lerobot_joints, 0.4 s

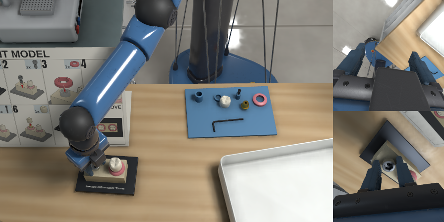R joints 66 41 44 0 -84 -81, 311 -747 71, 0 -1 -100, -25 97 -1, 33. L joints -21 48 66 0 -114 21, 638 -2 267, 0 0 -100, 0 -100 0, 94. Torso joints 808. Base. Camera 758 -809 1039, -42 28 -86, 56 83 -1
{"right_j1.pos": 66.5, "right_j2.pos": 40.9, "right_j3.pos": 43.5, "right_j4.pos": -0.2, "right_j5.pos": -84.1, "right_j6.pos": -80.9, "right_grip.pos": 35, "left_j1.pos": -21.3, "left_j2.pos": 47.7, "left_j3.pos": 66.2, "left_j4.pos": 0.0, "left_j5.pos": -113.9, "left_j6.pos": 21.3, "left_grip.pos": 100, "t1.pos": 808.2, "forward.pos": 0.0, "left.pos": 0.0, "turn_left.pos": 0.0}

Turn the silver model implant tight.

{"right_j1.pos": 66.4, "right_j2.pos": 41.1, "right_j3.pos": 43.1, "right_j4.pos": -0.2, "right_j5.pos": -84.0, "right_j6.pos": -80.5, "right_grip.pos": 18, "left_j1.pos": -21.3, "left_j2.pos": 47.8, "left_j3.pos": 66.1, "left_j4.pos": -0.1, "left_j5.pos": -113.9, "left_j6.pos": 21.3, "left_grip.pos": 100, "t1.pos": 808.2, "forward.pos": 0.0, "left.pos": 0.0, "turn_left.pos": 0.0}
